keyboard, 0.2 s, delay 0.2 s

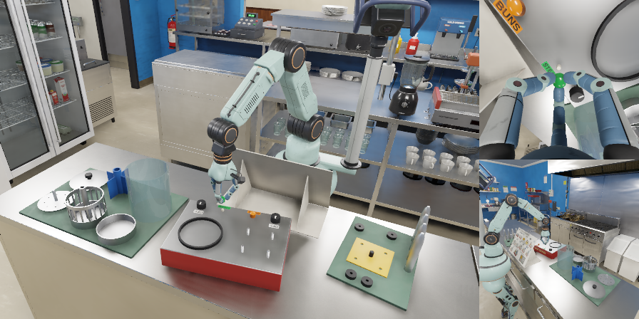R -37 705 946, 0 100 0, -97 0 -24, 15, tips 0 -15 146, 14 8 146, -14 8 146. Base. Camera 852, 2 50 86, 100 -3 0

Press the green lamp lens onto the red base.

> f17 w1 x15
